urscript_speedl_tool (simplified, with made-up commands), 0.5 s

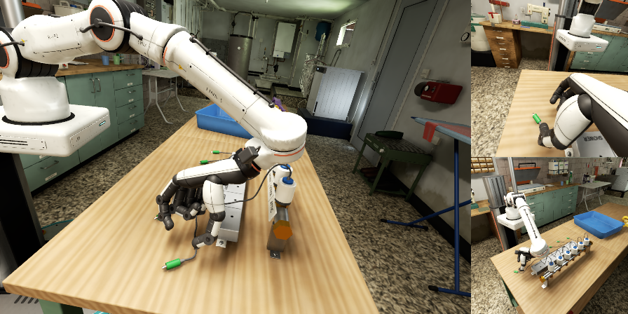R -70 360 365, -20 90 -38, -88 0 48, 34, tips 22 27 167, 23 103 162, 9 62 105, -14 57 94, -31 55 85. Base. Camera 421, 5 42 91, 99 -12 0

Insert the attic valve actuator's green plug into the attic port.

speedl(in_tool([0.018, 0.045, 0.010, 0.00, 0.00, 0.00]), a=5)
rq_move(215)
set_thumb([0.001, 0.008, -0.007])
set_index([0.001, -0.015, -0.002])
set_middle([0.002, 0.000, -0.002])
set_ring([0.000, 0.000, 0.000])
set_little([0.000, 0.000, 0.000])
set_base([0.049, -0.008, 0.000])
